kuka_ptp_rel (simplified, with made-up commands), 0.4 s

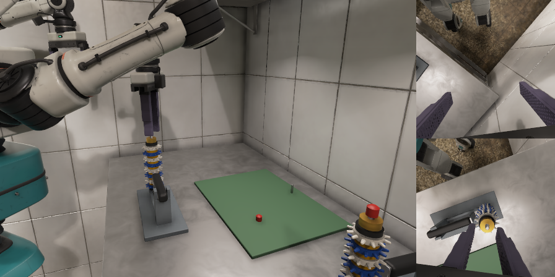R joints 135 56 -119 119 115 -87 133, 373 -249 1077, 0 0 -100, 97 23 0, 40. L joints 126 26 -94 87 122 -103 64, 427 107 1200, 0 0 -100, 0 100 0, 128. Torso joints 389. Base. Camera -247 -697 1272, 88 38 -29, 39 -92 -1

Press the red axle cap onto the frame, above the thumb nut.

R: PTP_REL {A1 2.01, A2 12.89, A3 -0.37, A4 -2.91, A5 -3.57, A6 -8.68, A7 -23.06}
L: PTP_REL {A1 -0.01, A2 0.08, A3 0.00, A4 -0.06, A5 -0.01, A6 -0.04, A7 -0.11}
